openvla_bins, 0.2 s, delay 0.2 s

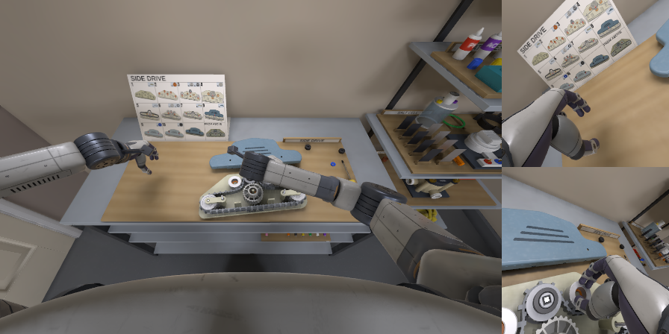R 64 35 707, 0 57 82, 64 -63 44, 21, tips 17 31 123, 23 67 125, 7 67 125, -10 41 66, -21 39 60. L -361 -11 665, 0 58 81, 5 81 -58, 49, tips 15 -15 124, 24 -79 126, 7 -79 126, -10 -40 66, -22 -39 60. Base. Head 0 54. Camera 675, 0 -58 -81

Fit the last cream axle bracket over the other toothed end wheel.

128 128 128 128 128 128 65 127 127 128 129 128 129 128 128 128 128 128 128 128 128 128 128 128 128 128 128 128 131 128 128 128 128 128 128 128 128 128 128 128 128 128 128 128 128 128 128 128 128
